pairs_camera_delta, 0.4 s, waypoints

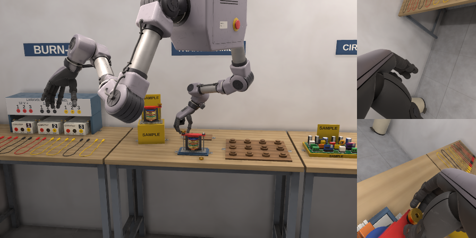R 30 66 1949, 3 96 27, -98 8 -16, 28, tips 15 25 125, 22 68 125, 5 68 125, -11 40 66, -27 38 59. L -413 -52 1275, -3 100 -7, 79 -2 -61, 96, tips 15 12 123, 26 -105 124, 5 -106 125, -16 -106 122, -40 -102 103. Base. Camera 686, -2 -97 -26

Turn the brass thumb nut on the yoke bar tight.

R: position x=+0 y=-2 z=+1 rotation rx=-2.0 ry=-49.5 rz=-13.2 grip=-1 thumb thumb_x=+0 thumb_y=+0 thumb_z=+0 index index_x=+0 index_y=-1 index_z=+0 middle middle_x=+0 middle_y=+0 middle_z=+0 ring ring_x=+0 ring_y=+0 ring_z=+0 little little_x=+0 little_y=+0 little_z=+0 | L: position x=+0 y=+0 z=+0 | base forward=+0 left=+0 turn_left=+0.0
